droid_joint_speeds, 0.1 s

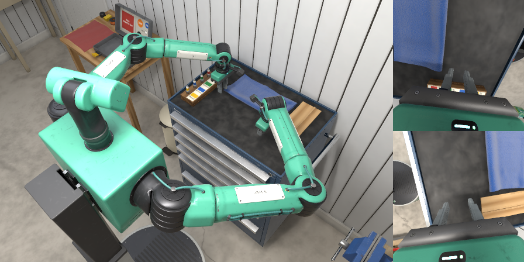R joints 73 39 -80 92 -103 74 -41, 662 -161 1053, 16 22 -96, 98 4 17, 47. L joints 89 19 -104 63 -84 77 -47, 737 132 1048, -1 0 -100, -100 0 1, 26. Torso joints 796. Base. Camera -121 -605 2175, 41 46 -79, 68 -73 -7

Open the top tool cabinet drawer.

[-0.56, 0.73, 0.21, 1.01, -0.30, -1.07, 0.02, 0.55, 0.00, 0.00, 0.00, -0.02, 0.00, 0.00, -0.01, 0.76, 0.000, 0.000, 0.000, 0.00]
